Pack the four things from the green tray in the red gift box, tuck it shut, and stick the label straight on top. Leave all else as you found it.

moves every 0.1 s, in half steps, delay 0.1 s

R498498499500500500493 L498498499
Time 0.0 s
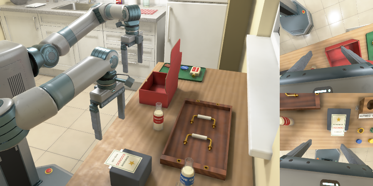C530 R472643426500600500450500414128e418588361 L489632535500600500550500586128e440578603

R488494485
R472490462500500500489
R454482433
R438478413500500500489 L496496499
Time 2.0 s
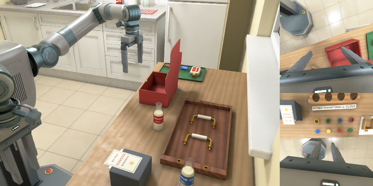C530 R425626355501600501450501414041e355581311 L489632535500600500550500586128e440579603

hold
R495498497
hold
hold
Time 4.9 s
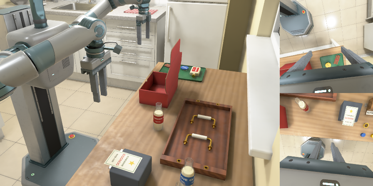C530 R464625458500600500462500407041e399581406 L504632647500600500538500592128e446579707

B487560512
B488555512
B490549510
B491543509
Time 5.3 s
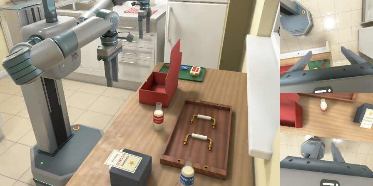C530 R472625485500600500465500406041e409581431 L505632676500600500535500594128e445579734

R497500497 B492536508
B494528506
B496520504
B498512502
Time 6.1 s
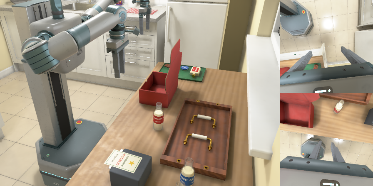C530 R475626500500600501467501406041e414581446 L505632691500600500533500594128e444578749

hold
hold
hold
hold
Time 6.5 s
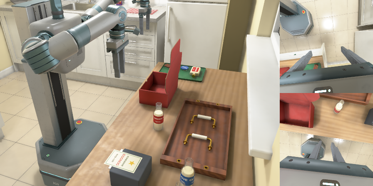C530 R476626501500600500467500406041e414581446 L505632692500600500533500594128e444579749

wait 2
L498500501
L501504502498498501500
L502508501496498499500
L505514503494496500500
L505518505492496500500e500532508
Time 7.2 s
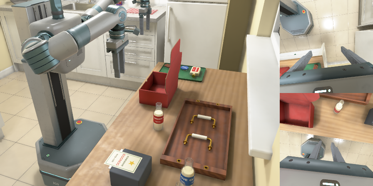C530 R476626500500600500467500406041e414581446 L506633692500600499532501595128e444580750

L507524504490494501500e500534508
L511530501490494501500e504540507
L514534498488494501500
L517540494488494501500e514558505
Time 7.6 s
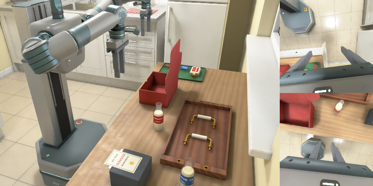C530 R476626501500600500467500406041e414581446 L508637693499600493529507595128e444588751

L522544490486496502500e516566504
L525548483485496500500e523572500
L526550475484498500500e530576496
L530552465484498502500e537582490
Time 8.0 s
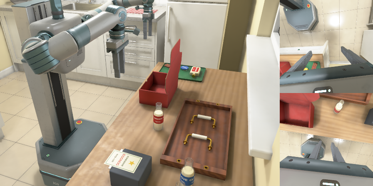C530 R476626501500600500467500406041e414581446 L511644691499599486527514595128e446596752

L534552456486502502500e547586484
L537552445486502502500e556584475
L541550436488506501500e562580467
L543548425488506501500e568572460
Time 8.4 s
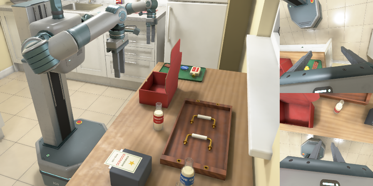C530 R476626501500600500467500406041e414581446 L518653684497597476527524593128e455611749

L546542416490510501500e576562451
L546538407492512500500e577556447
L547530401493514498500e582546440
L547524395497514497500e586536432
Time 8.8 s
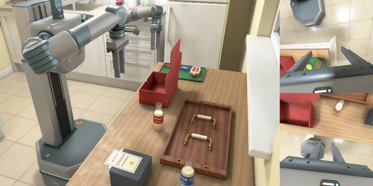C530 R476626501500600500467500406041e414581446 L525661671495596471532529590128e467621740

L547516393498514494500e587520428
L544510391500516494500e584510427
L542502392504516493500e583500423
L541496394506518492500e582490419
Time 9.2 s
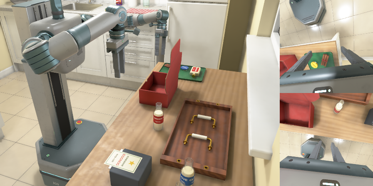C530 R476626501500600500467500406041e414581446 L532664656494595471539529587128e477623732

L539490397508518490500e578482418
L537484404509516487500e572472419
L534480409509516487500e566464421
L532476417511514487500e559460425
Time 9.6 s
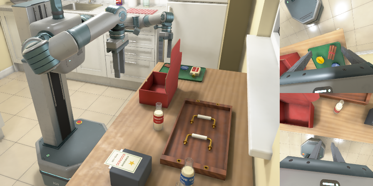C530 R476626500500600500467500406041e414581446 L540663637497597476550523584128e493619716

L530474424511514487500e553458426
L528474433513512486500e546460430
L524472440513512486500e539458436
L522472449511510487500e534456442
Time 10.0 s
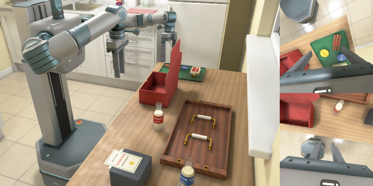C530 R476626500500600500467500406041e414580446 L545659625502598483557513581128e501612705

L520474456511508487500e528460449
Re505508503 L517476463510506489500e522464457
L513478470508506490500e519468460
L511482479506504492500e515474469
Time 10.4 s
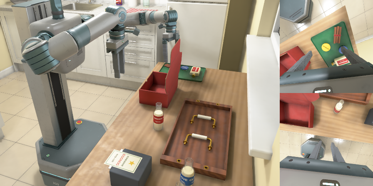C530 R476626500500600500467501406041e414581446 L549656617507599489562504579128e505606698

L506486484505504495500e509482477
L504490491
L499496496501502498500
hold
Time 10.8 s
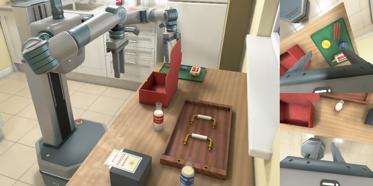C530 R475626500500600500467501406041e414582446 L550654615510599491563501577128e506603695

hold
L498498501
hold
hold
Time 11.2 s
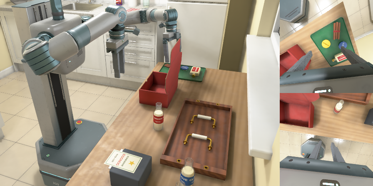C530 R476626500500600500467501406041e414582446 L550653615511599491564500577128e506603695

hold
hold
L496496501
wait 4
L498522501500500500472
L498546501500498500460
L498572501500498500460
